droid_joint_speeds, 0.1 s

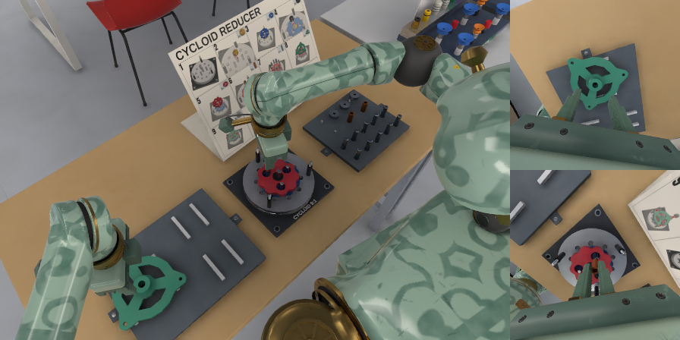R joints 103 -1 -91 82 127 -108 40, 462 74 104, 1 0 -100, 98 -21 1, 13. L joints 103 93 -88 125 -126 116 66, 357 430 116, 1 0 -100, 96 -29 1, 50. Torso joints 271. Base. Camera 66 308 754, 50 -25 -83, -48 -88 -2

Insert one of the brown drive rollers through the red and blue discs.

[-0.06, 0.00, -0.01, -0.07, -0.07, 0.02, -0.08, 0.93, 0.00, 0.00, 0.00, 0.00, 0.00, 0.00, 0.00, 0.54, 0.000, 0.000, 0.000, 0.00]
